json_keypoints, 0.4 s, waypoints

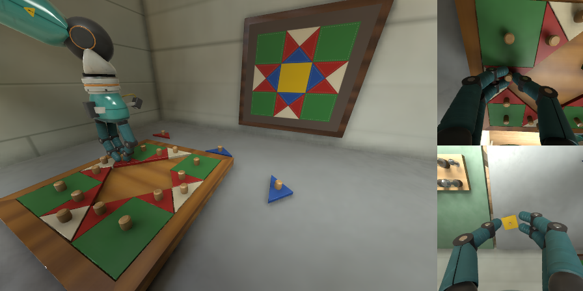R 374 -478 303, -1 -1 -100, -5 100 -1, 29, tips 0 -23 146, 12 23 147, -12 22 147. L 369 397 39, 0 0 -100, 2 -100 0, 4, tips 0 11 146, 12 -11 146, -12 -8 147. Base. Camera 184 41 210, 82 40 -41, 44 -90 0
{"right": {"points": [375.7, -477.3, 423.2, 375.6, -502.6, 303.4, 373.1, -454.0, 303.0], "thumb": [0.0, -23.4, 145.6], "index": [11.5, 22.6, 146.7], "middle": [-11.5, 22.4, 146.7]}, "left": {"points": [369.3, 396.8, 159.3, 369.7, 385.4, 39.2, 369.1, 408.9, 39.3], "thumb": [0.0, 11.1, 145.9], "index": [11.5, -10.9, 146.4], "middle": [-11.5, -8.1, 146.6]}, "base": [0.0, 0.0, 0.000]}

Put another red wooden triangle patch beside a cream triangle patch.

{"right": {"points": [375.4, -476.9, 423.3, 376.4, -502.8, 303.5, 373.6, -453.8, 303.0], "thumb": [0.0, -23.5, 145.6], "middle": [-11.5, 22.5, 146.7]}, "left": {"points": [370.2, 397.7, 161.1, 370.9, 382.3, 41.0, 369.9, 414.3, 41.2], "thumb": [0.0, 15.9, 145.2], "index": [11.5, -15.7, 146.1], "middle": [-11.5, -12.7, 146.2]}, "base": [0.0, -0.3, 0.000]}
